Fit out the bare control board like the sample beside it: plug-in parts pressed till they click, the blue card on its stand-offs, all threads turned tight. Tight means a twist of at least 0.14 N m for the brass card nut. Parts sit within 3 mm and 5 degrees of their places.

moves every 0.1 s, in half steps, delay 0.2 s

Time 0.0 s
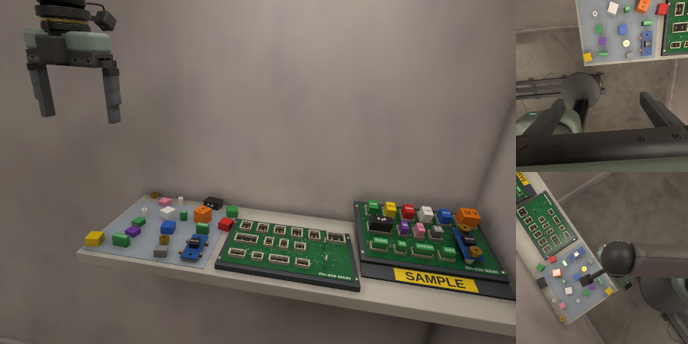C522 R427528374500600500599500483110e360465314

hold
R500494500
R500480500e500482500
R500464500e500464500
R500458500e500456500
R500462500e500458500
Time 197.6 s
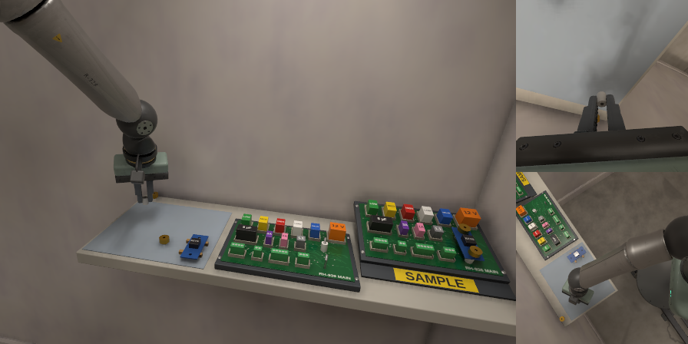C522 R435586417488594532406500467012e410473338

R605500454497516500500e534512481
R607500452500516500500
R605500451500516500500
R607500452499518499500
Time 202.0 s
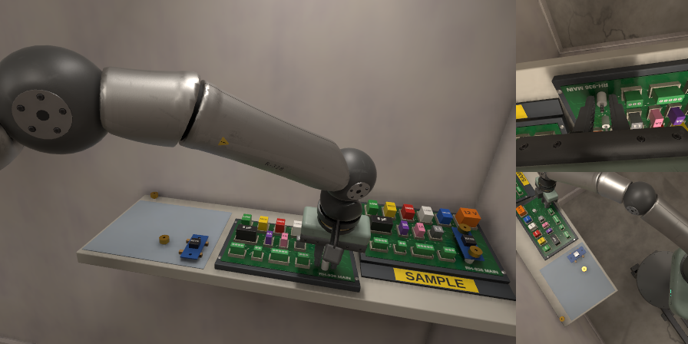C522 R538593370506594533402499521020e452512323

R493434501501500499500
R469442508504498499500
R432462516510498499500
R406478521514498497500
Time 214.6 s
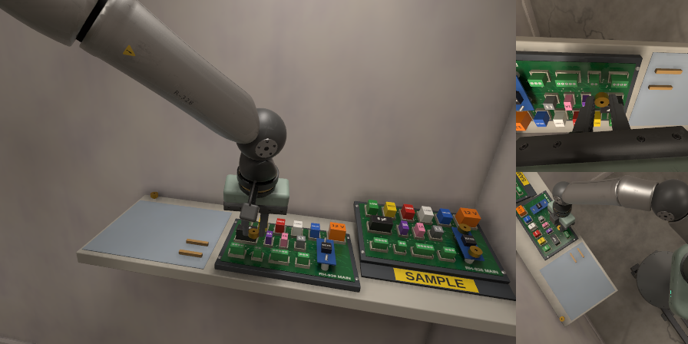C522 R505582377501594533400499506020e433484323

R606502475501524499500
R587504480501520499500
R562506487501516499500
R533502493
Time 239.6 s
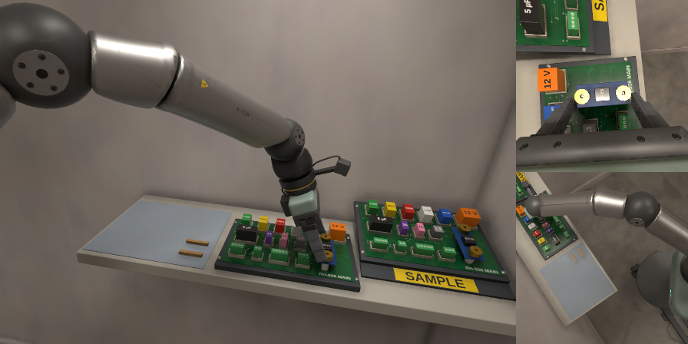C522 R536588377540591493483499401084e444503332

R544504496
R517502514
R476500524
R449500513
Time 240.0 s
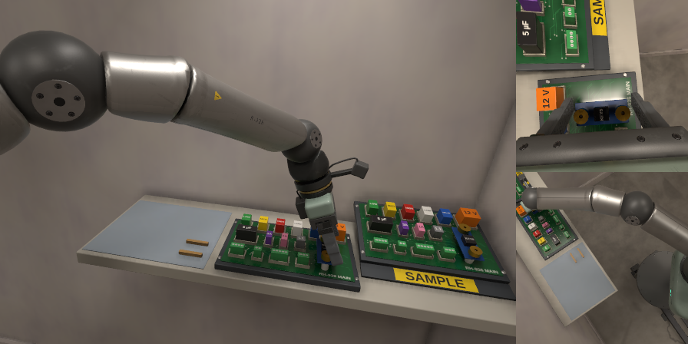C522 R544588376540591493483500402084e447509332

R446502505
R479498487
R524500476
R553502485
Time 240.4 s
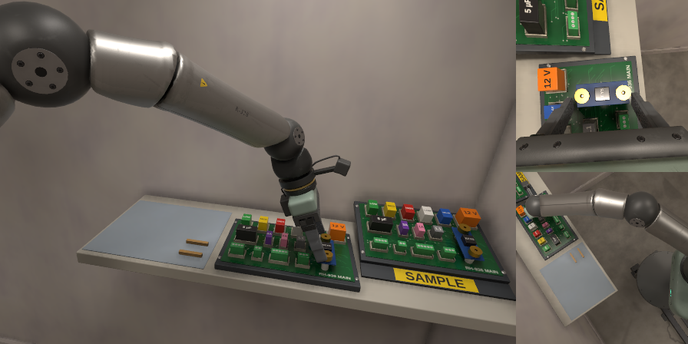C522 R536588377540591493483500401084e444503333

R544504499
R515502516
R473500524
R449498513
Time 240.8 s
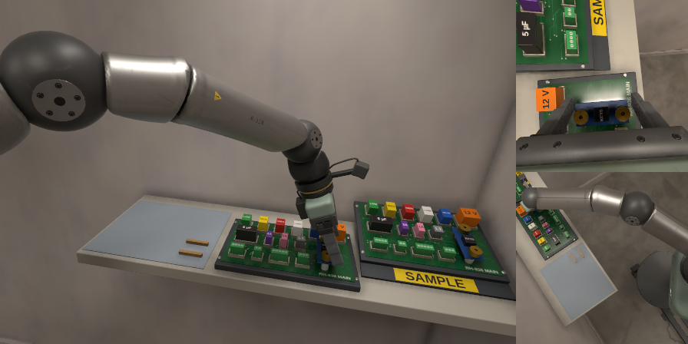C522 R544588376540591493483500402084e447509332

R449500505
R479498487
R523500478e516512482
R553502482
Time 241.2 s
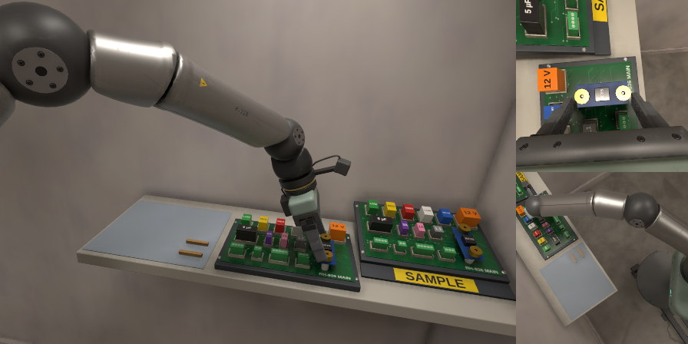C522 R537588378541591492483499401084e444503333

R544504496
R515502516
R474500525
R449500513
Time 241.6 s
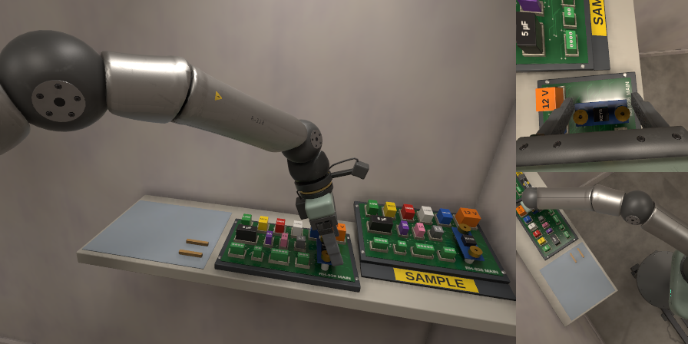C522 R544588376540591493483500402084e448509332

R449500505
R480498488
R524500485
R552502491
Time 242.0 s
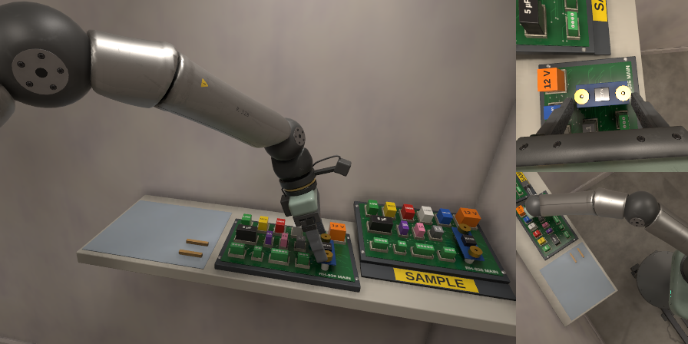C522 R537588377540591493483500401084e444503332

R541502494
R514500497
hold
hold
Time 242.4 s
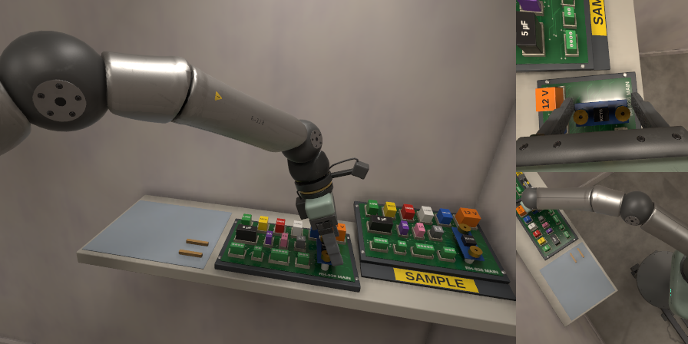C522 R544588375540591493483500402084e447509332

R500480500503502500500
R499460499508508503500
R496462496522526509500
R492476494538542516500
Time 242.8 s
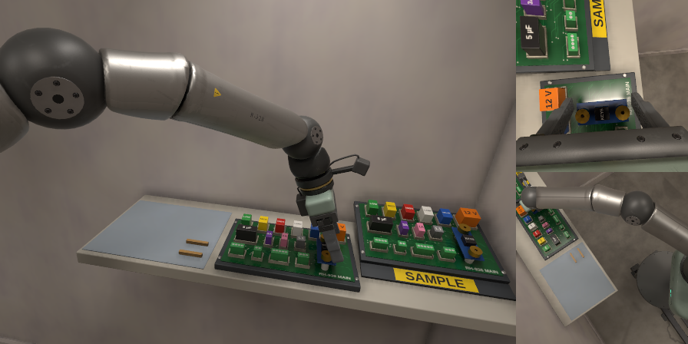C522 R544585376540592494481501402084e447508332

R490488493545552521500
R489496491546556525460
R490500493545558529460
R492500491543558533460e518516455
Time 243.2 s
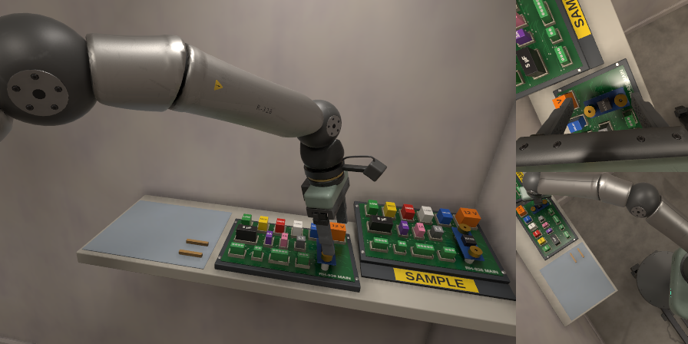C522 R542580374528596509448523417084e448506326

R490500493540558536479e519520454
R490500493538556539500
R489502494535554542500
R490508493530550543500
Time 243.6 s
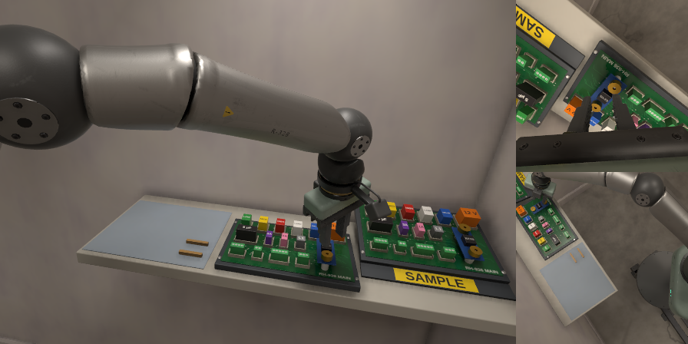C522 R540580372512594531413525458030e452509316

R493520493522538534500
R494530497514524523500
R497530500508510511500
R500526500503502503500
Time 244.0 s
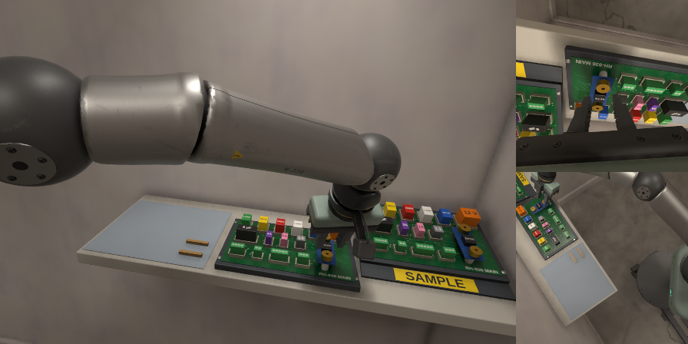C522 R538583371500588548400503494030e455514310

R499514499
R499504499500500500470
hold
R500500500
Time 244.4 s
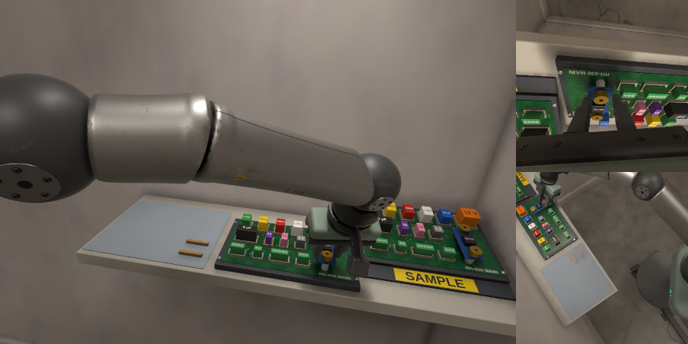C522 R537587371498587550400500497030e457517308

hold
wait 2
R501500499499526499500
R503500500499554499500
R503500500500576500500
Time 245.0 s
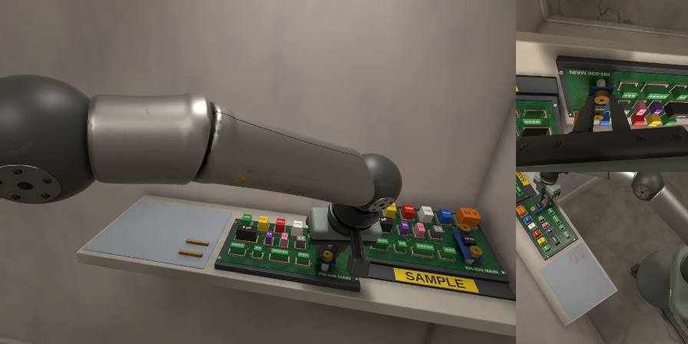C522 R538587371500587550400500499020e457517308

R504500499500584500500
R503500497500574500500
R501500496500556503500
R497500494500532503500
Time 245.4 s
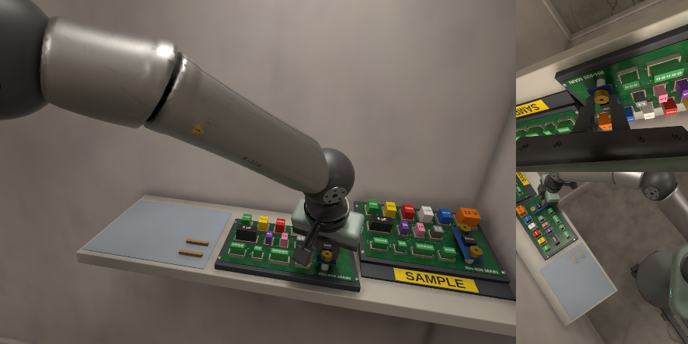C522 R539587371527586542415501552020e449501310

hold
R496500496
hold
R496500496500504503511
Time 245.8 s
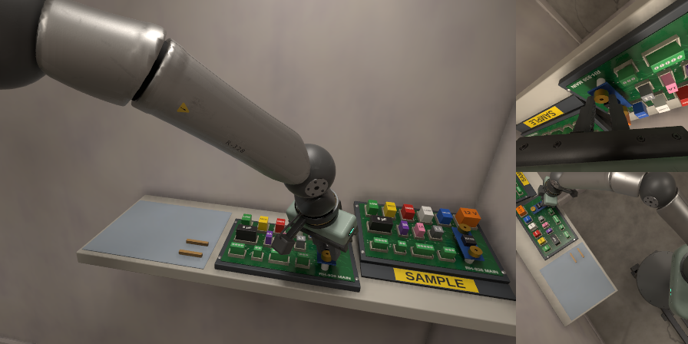C522 R539587371534586537426501567019e445496316

hold
R499498499500502500500
hold
R500496503
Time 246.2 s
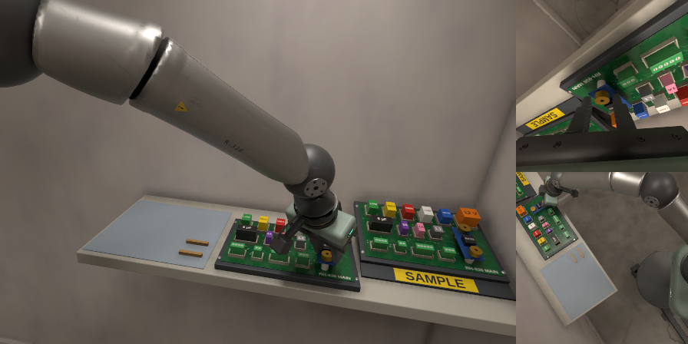C522 R539587370534587537427500568030e444496316

R501480504500496500500
R501466510499490501500
R504466527496468501500e514520492
R505478548496446501500
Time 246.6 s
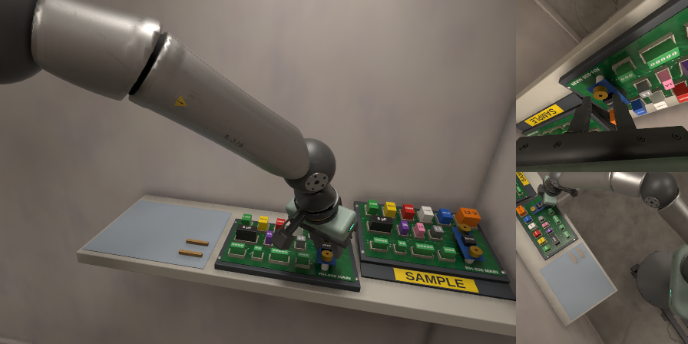C522 R539585371534587537426500567030e444495317

R508494551500436503500
R506506552501436501500
R505520540504452499500
R501530524504472499500
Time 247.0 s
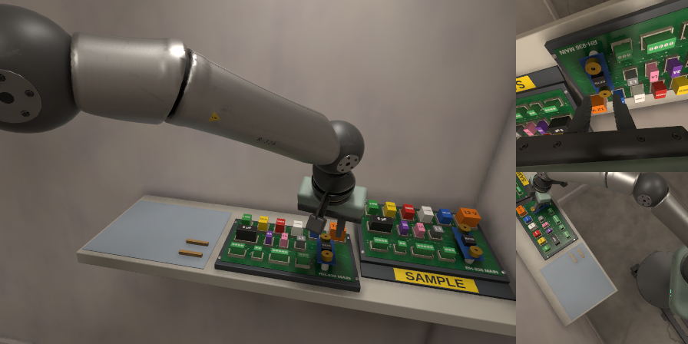C522 R540580381515588545405500531030e450505316

R501528510503486500500
R501524504
hold
R500502500500502500470
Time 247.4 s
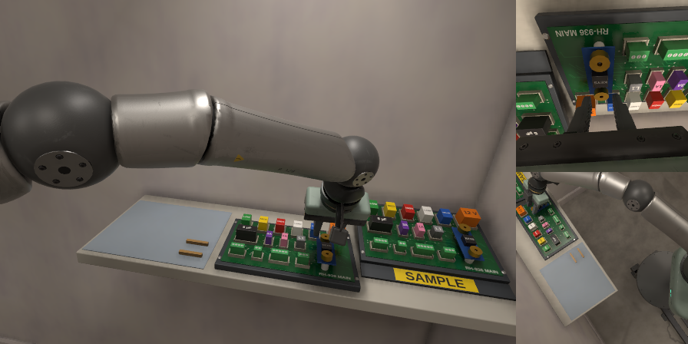C522 R540586386506587549401500512030e456519320

R500500500
R500500500500500500500
hold
hold
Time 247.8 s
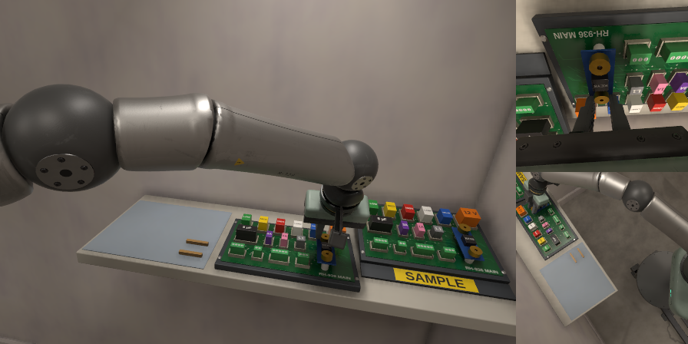C522 R540587386506587549401500512020e456520320

hold
R501500499500526500500
R503500500500556500500
R503502500500574500500
R504502499500582500500
R503502497500572500500
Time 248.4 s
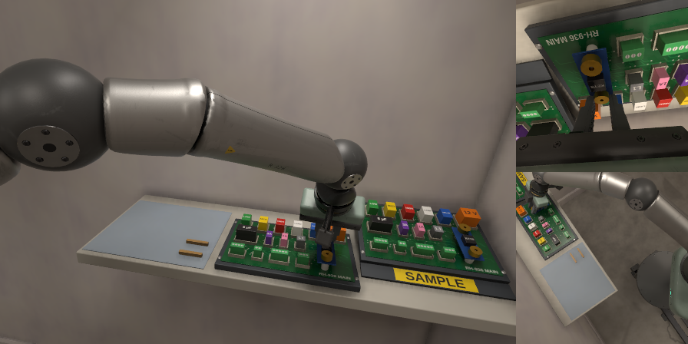C522 R541587386516587547405500533020e453513319

R501502499500556500500
R500500497500532500500
hold
hold
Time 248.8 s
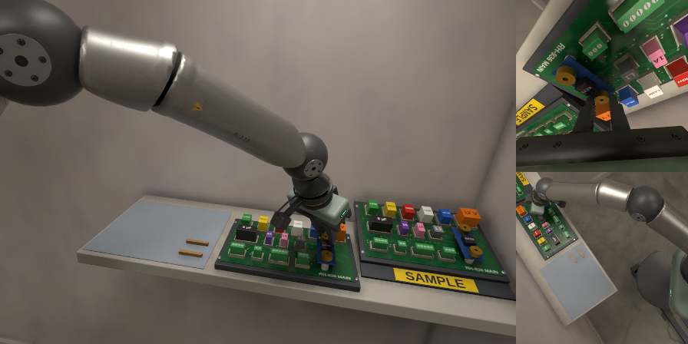C522 R541587385538586533435500576020e444501330

R500500500499502501510
hold
R500500500500500500500
hold
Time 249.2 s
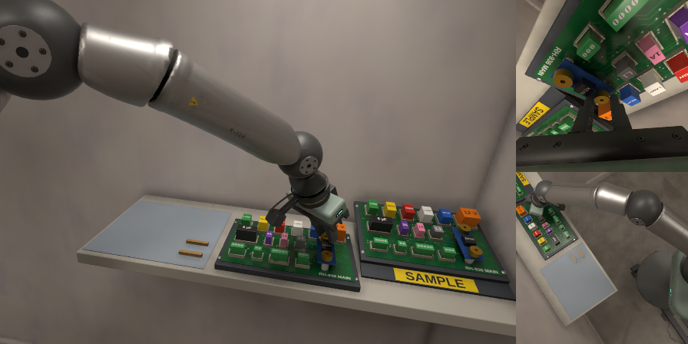C522 R542587385540586531438500579023e443501332

hold
hold
R499500501499476501500
R497500503497448503500
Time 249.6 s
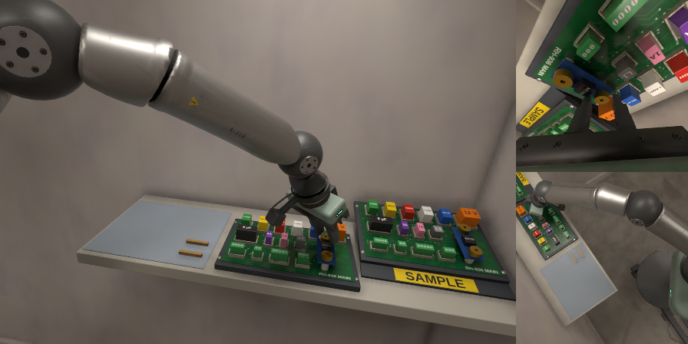C522 R542587385540587531438500579030e443501332

R499502499499426501500
R497502503503414500500
R499500501503426500500
R497500500503444500500
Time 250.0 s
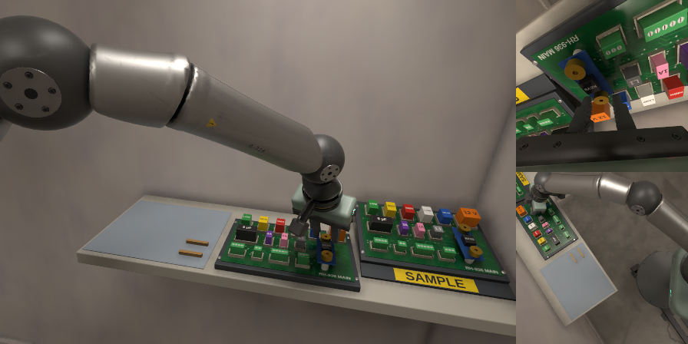C522 R541587386523588543411501545030e449506324

R496500501503468500500
R501500499500492500470
R500498500500500500500
R499500501
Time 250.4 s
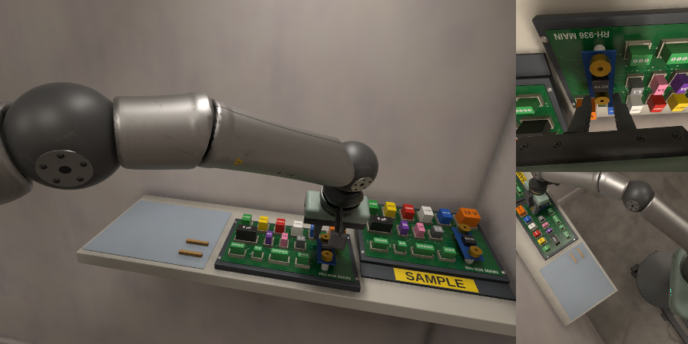C522 R541587385506587550401500512030e456520320

hold
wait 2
R501500501500520500500
R503500500500540500500
R503500500500556500500
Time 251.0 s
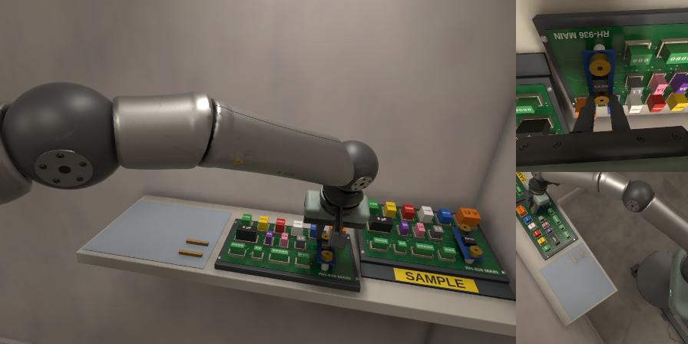C522 R540587386506587550401500512020e456520320

R503500500500562500500
R503500500500554500500
R503500500500542500500e478470524
R501500499500526500500
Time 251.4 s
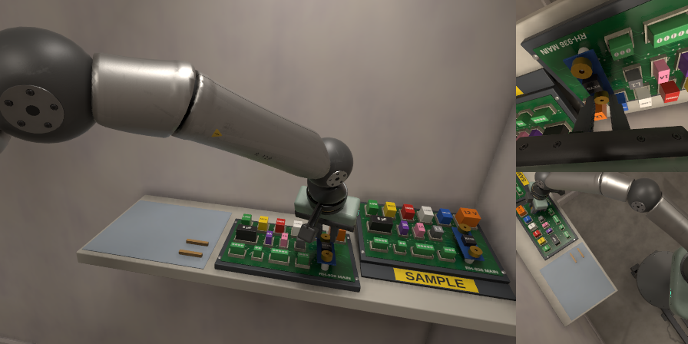C522 R541587385522587545410500543020e450507322

hold
hold
R500500500500502500510
hold
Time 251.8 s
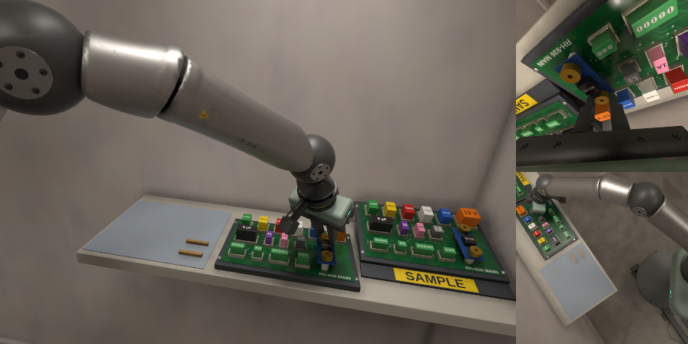C522 R541587385532586539423500564020e447503325

hold
hold
hold
hold
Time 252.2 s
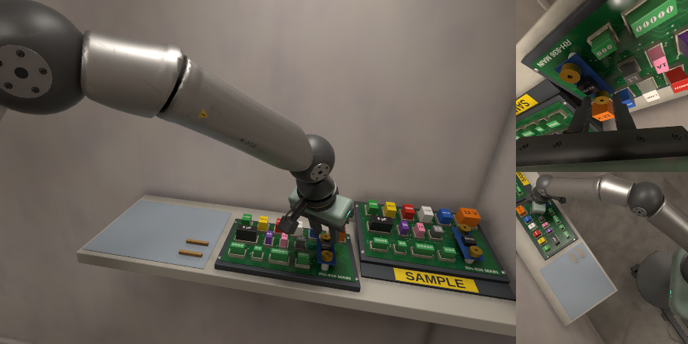C522 R541587385533586538423500564030e447503325

R500482500
R496458499
R485430493
R472414485
R462406481
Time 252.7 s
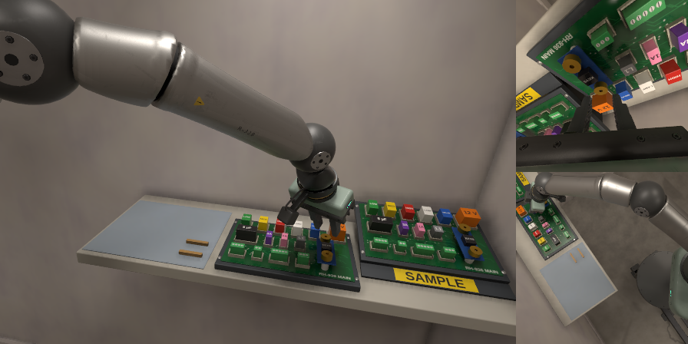C522 R541583385533586538423500564030e446501325

R462408481499500501540
R468424484499500501540
R475442488500500500540
R487470493500500500511
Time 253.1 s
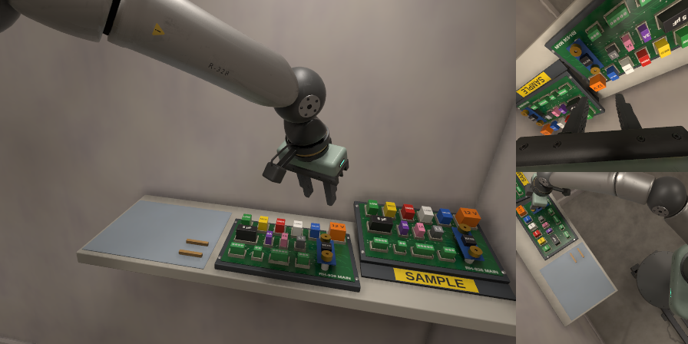C522 R533560381533587538424501564054e436487321

R496490499
hold
R500500500
hold
